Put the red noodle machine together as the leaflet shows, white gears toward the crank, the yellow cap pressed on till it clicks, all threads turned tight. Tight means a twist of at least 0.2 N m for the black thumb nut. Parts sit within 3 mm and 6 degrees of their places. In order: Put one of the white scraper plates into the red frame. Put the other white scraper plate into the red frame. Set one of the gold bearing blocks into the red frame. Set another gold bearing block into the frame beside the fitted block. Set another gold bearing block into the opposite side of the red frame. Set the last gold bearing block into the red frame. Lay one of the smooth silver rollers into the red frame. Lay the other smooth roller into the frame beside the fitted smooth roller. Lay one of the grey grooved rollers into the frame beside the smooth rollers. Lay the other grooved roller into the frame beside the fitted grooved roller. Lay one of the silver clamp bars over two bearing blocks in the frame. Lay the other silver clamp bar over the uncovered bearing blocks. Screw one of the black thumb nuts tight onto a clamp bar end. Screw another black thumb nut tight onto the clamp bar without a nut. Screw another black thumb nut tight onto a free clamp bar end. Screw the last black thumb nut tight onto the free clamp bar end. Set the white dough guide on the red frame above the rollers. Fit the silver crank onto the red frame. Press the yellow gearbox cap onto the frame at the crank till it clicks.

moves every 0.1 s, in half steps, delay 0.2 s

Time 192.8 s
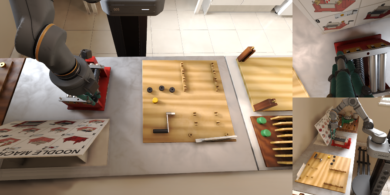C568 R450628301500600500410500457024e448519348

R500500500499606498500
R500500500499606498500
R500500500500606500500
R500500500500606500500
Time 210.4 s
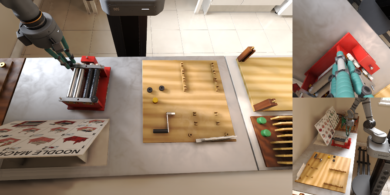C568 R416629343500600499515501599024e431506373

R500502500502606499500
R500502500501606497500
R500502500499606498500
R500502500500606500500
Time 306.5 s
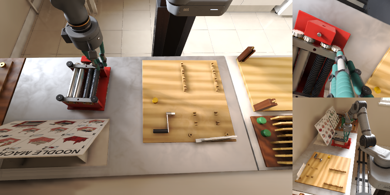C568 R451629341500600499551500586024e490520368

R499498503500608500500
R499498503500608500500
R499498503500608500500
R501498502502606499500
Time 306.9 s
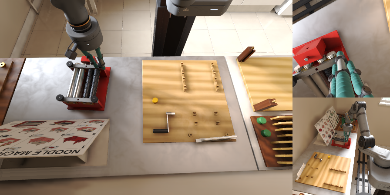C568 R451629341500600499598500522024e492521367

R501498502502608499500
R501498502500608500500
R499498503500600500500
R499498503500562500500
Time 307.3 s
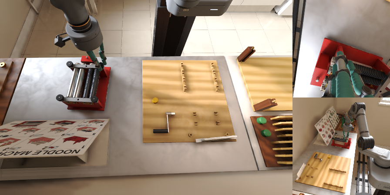C568 R451629341500600500582500443024e494523366

R499498503500522500500
hold
hold
R501498502500500500510
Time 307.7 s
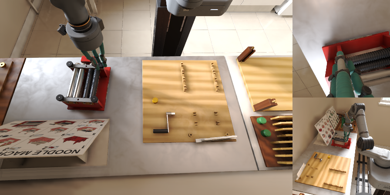C568 R451629341500600499547499411024e495524366

R501498502500492500509
R501498502500454500500
R499500498500412500500
R499502498500394500500
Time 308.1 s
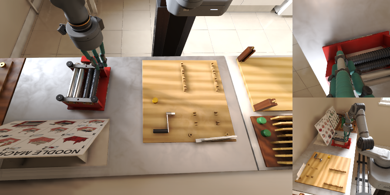C568 R451629342500600499548499412030e495524366

R499500498500392500500
R500500500500392500500
R500500500500392500500
R502500499500392500500
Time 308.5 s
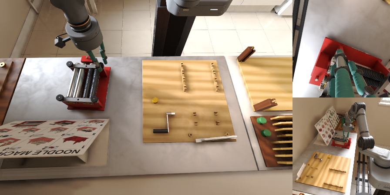C568 R451629341500600499594500467033e493523366

R500500500500394500500
R500500500500392500500
R500500500500392500500
R500500500499392498500
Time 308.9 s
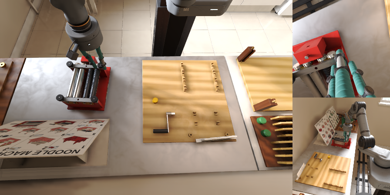C568 R451629341500600500589500546033e492521366

R500500500499394498500
R500500500500392500500e487492510
R500500500500392500500
R499500503500394500500
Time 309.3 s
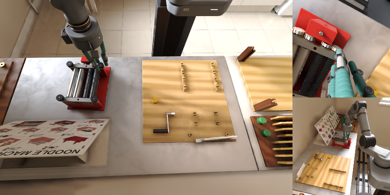C568 R451629341500600500526500596033e490520367

R500498500500392500500
R500500500500392500500
R500500500499394498500
R500500500499392498500
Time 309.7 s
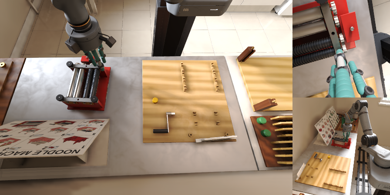C568 R451629341499600500447499585033e488519369

R500500500500392500500
R500500500500394500500
R500500500500392500500
R500500500500392500500
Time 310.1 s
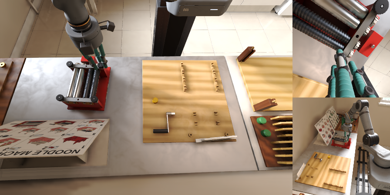C568 R451629341500600500402500519033e486519371

R500500500500392500500
R500500500500394500500
R500500500500394500500
R500500500500392500500
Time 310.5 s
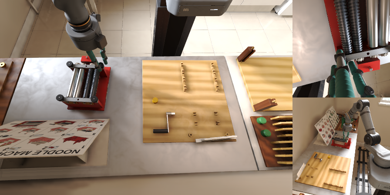C568 R451629342500600500419499441033e485518372

R500500500500400500487
R500500500500438500500
hold
hold
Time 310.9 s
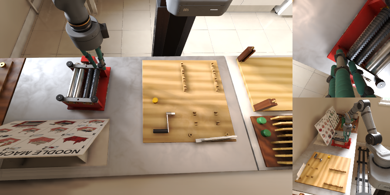C568 R451629341500600500485499401033e484519374

R500500500500508500500
R500500500500546500500
R500500500500588500495
R500500500500606500500
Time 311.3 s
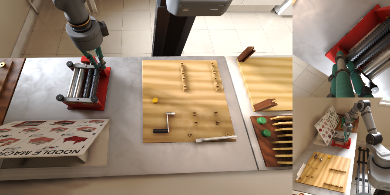C568 R451629341500600499492499400024e484519374

R498500501500608500500
R498500501500608500500
R498500501500606500500
R498500501500606500500
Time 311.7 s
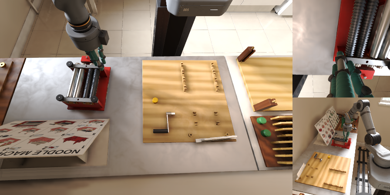C568 R451629341499600500428499431024e485519372

R498500501500608500500
R498500501500608500500
R499500503500608500500
R499500503500608500500
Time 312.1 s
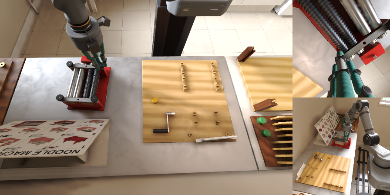C568 R451629341500600500400500505024e486519371

R499500503500608500500
R499500503500608500500
R499500503500608500500
R499500503500606500500
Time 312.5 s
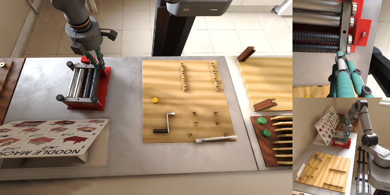C568 R451629341500600500436500577024e488519369

R499500503500608500500
R501500502500608500500
R501500502500608500500
R501500502500608500500
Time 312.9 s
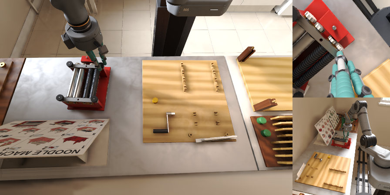C568 R451629341500600500512500599024e489520368

R501500502500608500500
R499500503500608500500
R501500502500608500500
R501500502502608499500
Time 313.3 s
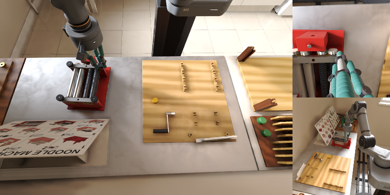C568 R451629341500600499581500559024e491521367

R501500502502608499500
R501498502500608500500
R501498502500608500500
R501498502500608500500
